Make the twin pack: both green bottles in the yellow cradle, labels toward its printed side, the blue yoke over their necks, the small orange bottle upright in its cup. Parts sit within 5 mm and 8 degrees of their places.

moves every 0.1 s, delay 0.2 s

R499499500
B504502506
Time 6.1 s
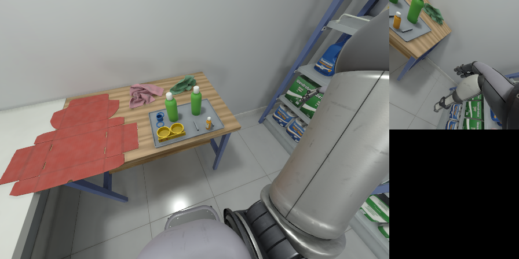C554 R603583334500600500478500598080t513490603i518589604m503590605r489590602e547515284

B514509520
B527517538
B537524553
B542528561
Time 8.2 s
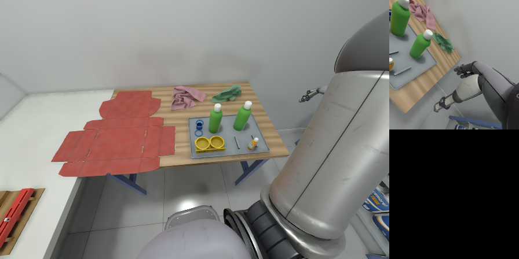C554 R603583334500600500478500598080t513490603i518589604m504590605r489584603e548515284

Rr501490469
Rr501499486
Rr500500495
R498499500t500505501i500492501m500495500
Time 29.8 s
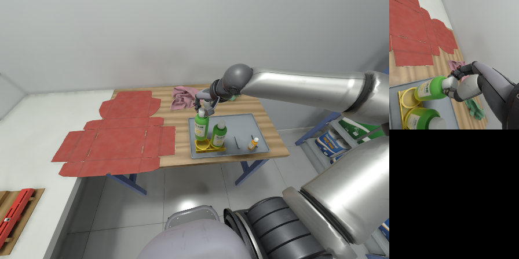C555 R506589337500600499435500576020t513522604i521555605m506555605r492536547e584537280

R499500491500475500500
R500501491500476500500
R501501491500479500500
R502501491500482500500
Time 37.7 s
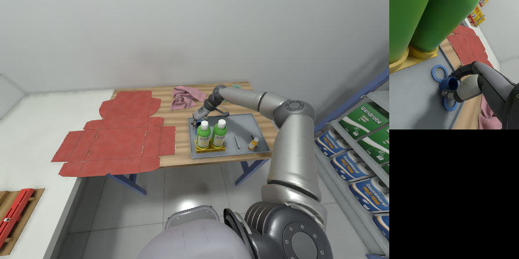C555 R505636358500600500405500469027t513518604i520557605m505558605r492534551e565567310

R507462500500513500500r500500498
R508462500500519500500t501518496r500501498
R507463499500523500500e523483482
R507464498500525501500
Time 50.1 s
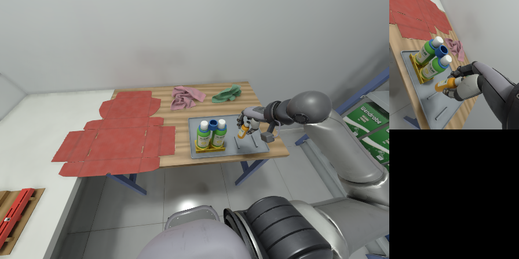C554 R540591320500600500452500588018t513522604i520553605m506553605r492535548e602585260

R452481519e478442533
R462491521500501501500e480460527
R474500521
R485506519t501512497i498494498
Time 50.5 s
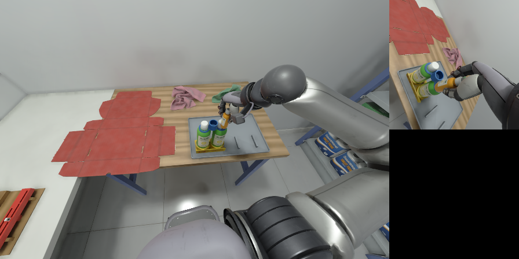C554 R523581325500600499454501589018t513522604i520553605m506553605r491536547e598560273

R493507514t501510498i499495499m499495498
hold
Rm500495498
hold
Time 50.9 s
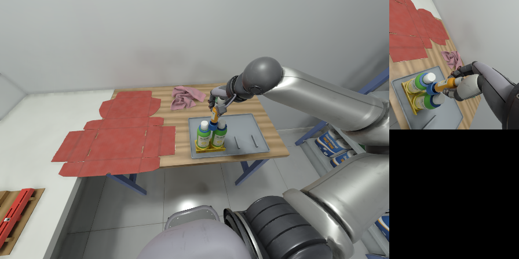C555 R517582331500600499455501589018t513522605i520553605m505553605r491536547e594554279

hold
hold
hold
hold
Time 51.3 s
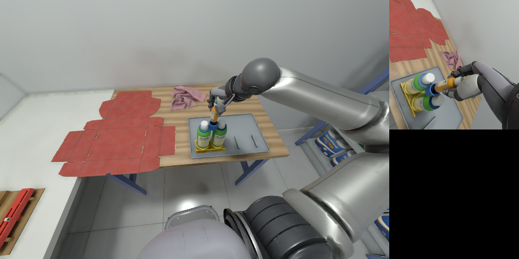C554 R516582332499600499454500589019t513522605i520553606m506553605r491536547e594554279

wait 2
R499501499
R499503499499500500500
R499505499
R499506499498500500500
R499506499
R499507499
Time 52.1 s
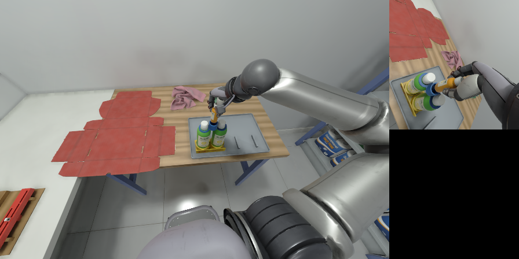C554 R516583332499600499454501589019t513522605i520553606m506553605r491536547e594554279

R499507499
R499507500
R499506500
R499506500
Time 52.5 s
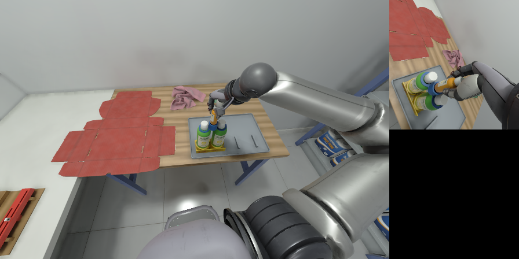C554 R516585331499600497454502589019t513522605i520553606m506553605r491536547e594555279

R499506499
R499507499
R499507499
R499507500
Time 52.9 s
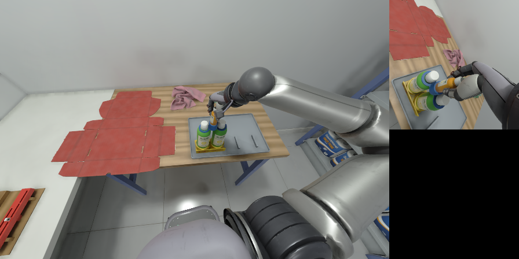C554 R516587331499600497454502589019t513522605i520553606m506553605r491536547e595556279

R499506500
R499506500
R499505500
R499504499
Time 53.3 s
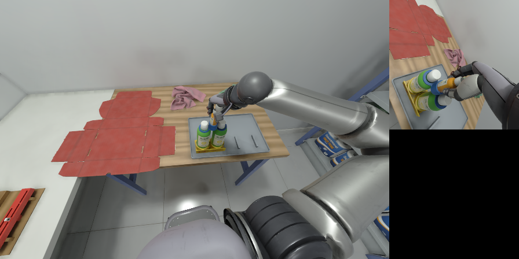C554 R516590331499600497454502589019t513522605i520553606m506553605r491536547e595556279

R499503499
hold
hold
Rt502511497i498494498
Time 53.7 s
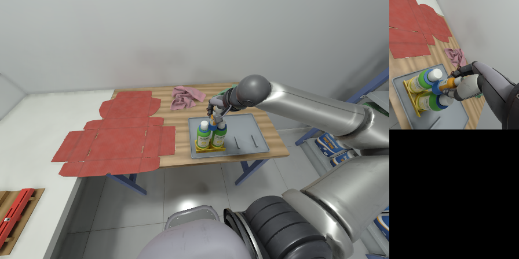C554 R516592331499600497455502589019t513522605i520553606m506553605r491536547e595557279

hold
hold
hold
hold
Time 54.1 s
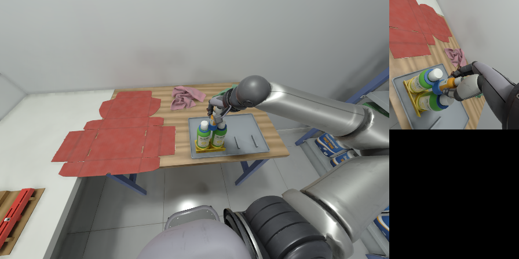C554 R516592331499600497455502589019t513522605i519553605m506553605r491536547e595557279

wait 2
Rt500505499i500497499m500498499
R499498499t499500500i500499500m500499500
R499493499t500499500i500502500m500502500
R499487499t500498500i500503500m500503500
R499480500t500497500i500504500m500504500
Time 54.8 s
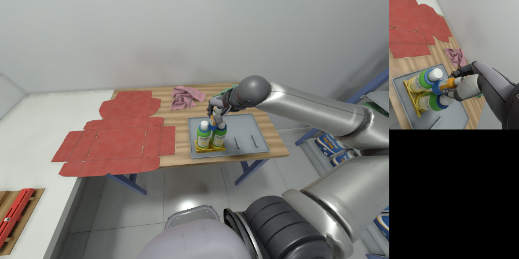C554 R516592331499600497455502589020t513521605i520554605m506553605r491536547e595557279

R500474500t500493500i500508500m500509500r500499502
R501467499i500508500m500509500r500499504
R505463498t500499500i500503500m500504500r500499504
R516465495t500494500i500508500m500508500r501499505
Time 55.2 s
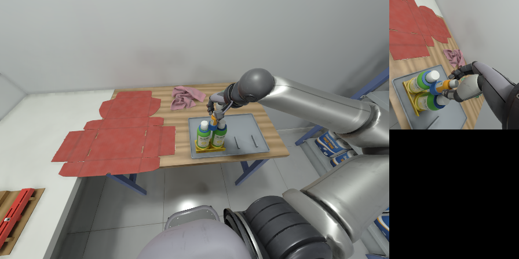C554 R517585331499600497455502589032t513516605i520560606m506560605r491536548e594554279

R528469493t500486500i500515500m500515500r501499504
R540476490t500484500i500517500m500517500r500499504
R548482488
R547489488
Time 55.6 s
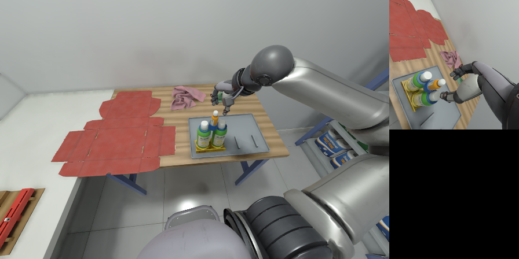C554 R521576330499600497454502589048t513509605i520570606m506569606r492534553e596554277

R542496489r500500501
R530502492
R520506495
R510506497
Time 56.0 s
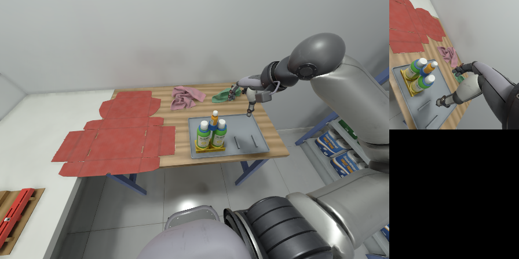C554 R535571327499600498455501589070t513498605i520581606m506581605r491534555e600564270

hold
hold
hold
hold
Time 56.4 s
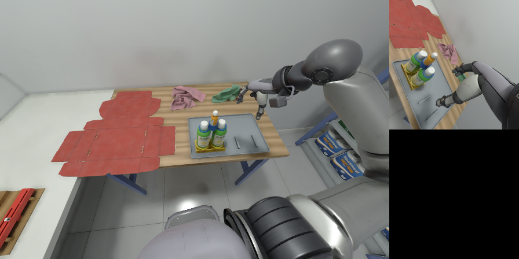C554 R541573325499600498454502589070t513498605i520581606m506581605r491534556e601570268

hold
hold
hold
hold
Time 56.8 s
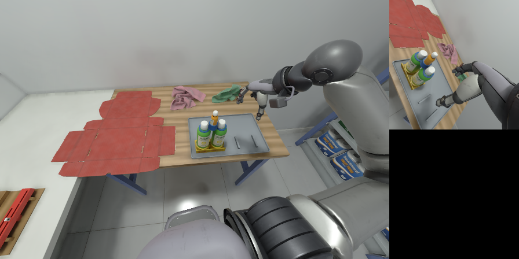C554 R541573325499600497454502589070t513498605i520581606m506581605r491534556e602570268

hold
hold
hold
hold
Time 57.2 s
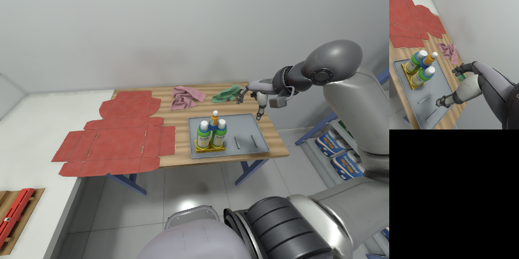C554 R541573325499600497454502589070t513498605i520581606m506581605r491534556e602570268

done
